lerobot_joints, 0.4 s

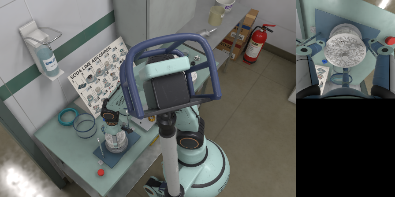R joints -27 10 131 -8 30 -42, 295 158 102, 0 0 -100, 24 97 0, 97, tips 0 -57 147, 47 27 147, -50 29 147. Torso joints 247. Base. Camera -225 551 1283, 37 -47 -80, -78 -62 0
{"j1.pos": -26.8, "j2.pos": 10.4, "j3.pos": 131.3, "j4.pos": -8.4, "j5.pos": 30.1, "j6.pos": -42.3, "grip.pos": 68, "thumb_x.pos": 0.0, "thumb_y.pos": -56.9, "thumb_z.pos": 146.8, "index_x.pos": 47.0, "index_y.pos": 27.0, "index_z.pos": 146.5, "middle_x.pos": -50.3, "middle_y.pos": 29.0, "middle_z.pos": 146.8, "t1.pos": 247.4, "forward.pos": 0.0, "left.pos": 0.0, "turn_left.pos": 0.0}

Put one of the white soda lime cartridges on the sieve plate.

{"j1.pos": -27.0, "j2.pos": 10.7, "j3.pos": 131.7, "j4.pos": -8.4, "j5.pos": 29.6, "j6.pos": -42.1, "grip.pos": 58, "thumb_x.pos": 0.0, "thumb_y.pos": -28.2, "thumb_z.pos": 142.8, "index_x.pos": 11.7, "index_y.pos": 5.4, "index_z.pos": 137.5, "middle_x.pos": -13.5, "middle_y.pos": 7.9, "middle_z.pos": 138.8, "t1.pos": 247.4, "forward.pos": 0.0, "left.pos": 0.0, "turn_left.pos": 0.0}
